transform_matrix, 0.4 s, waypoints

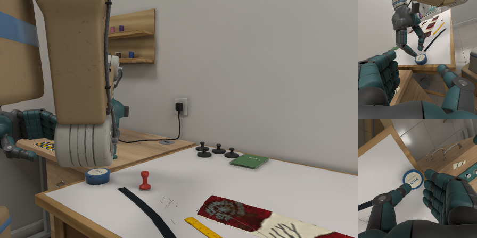R 434 -197 853, 19 13 -97, 96 17 21, 33, tips 0 -31 180, 43 28 183, 14 28 183, -14 28 183, -43 28 183. L 483 -15 878, -28 -93 -24, -84 36 -40, 109, tips 0 69 181, 43 -66 184, 14 -66 184, -14 -66 184, -43 -66 184. Camera -464 -364 1098, 98 -9 -16, -9 -100 1
right matrix: -0.195 0.962 0.191 0.434 0.976 0.172 0.131 -0.197 0.093 0.212 -0.973 0.853; gripper: 0.033; thumb: 0.000 -0.031 0.180; index: 0.043 0.028 0.183; middle: 0.014 0.028 0.183; ring: -0.014 0.028 0.183; little: -0.043 0.028 0.183
left matrix: -0.459 -0.843 -0.279 0.483 -0.087 0.356 -0.930 -0.015 0.884 -0.403 -0.237 0.878; gripper: 0.109; thumb: 0.000 0.069 0.181; index: 0.043 -0.066 0.184; middle: 0.014 -0.066 0.184; ring: -0.014 -0.066 0.184; little: -0.043 -0.066 0.184

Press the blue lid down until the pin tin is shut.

right matrix: -0.195 0.962 0.189 0.434 0.976 0.172 0.132 -0.197 0.094 0.210 -0.973 0.853; gripper: 0.034; thumb: 0.000 -0.032 0.180; index: 0.043 0.029 0.183; middle: 0.014 0.029 0.183; ring: -0.014 0.029 0.183; little: -0.043 0.029 0.183
left matrix: -0.459 -0.843 -0.280 0.484 -0.085 0.356 -0.931 -0.016 0.885 -0.403 -0.235 0.877; gripper: 0.110; thumb: 0.000 0.070 0.181
